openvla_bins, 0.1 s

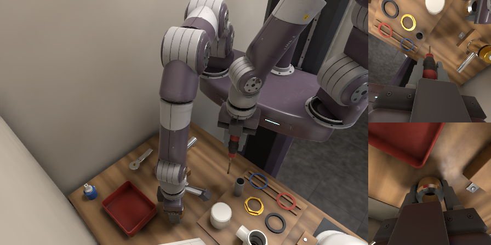R -25 268 734, 2 70 71, 6 -71 70, 53. L 139 57 667, 3 70 71, -94 -22 25, 29. Base. Camera 725, -3 -70 -71

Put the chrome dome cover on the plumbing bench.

128 128 128 128 128 128 202 128 128 128 128 128 128 0 128 128 128
